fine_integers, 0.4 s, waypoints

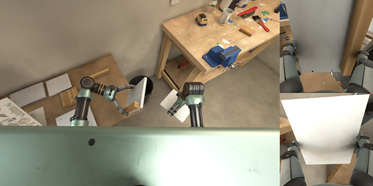R 366 -241 119, 3 0 -100, -74 67 -2, 126, tips 0 -81 142, 12 81 142, -12 81 143. L 354 54 226, -19 -91 -36, -98 21 0, 126, tips 0 82 140, 12 -82 142, -12 -82 142. Base. Camera 114 1 830, 42 0 -91, 1 -100 0
36563,-24146,11850,-12652,28407,-158,12610,0,-8065,14230,1152,8092,14229,-1152,8103,14260,35375,5422,22616,12870,-15943,8892,12610,0,8235,14001,1152,-8162,14200,-1151,-8163,14166,0,0,0

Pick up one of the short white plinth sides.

36538,-24145,11922,-12650,28404,-159,12610,0,-3705,15108,1152,4986,15127,-1152,5058,15174,36992,9460,18534,15374,-17374,7070,12610,0,3491,14990,1151,-3924,15118,-1151,-3922,15089,2,0,-1
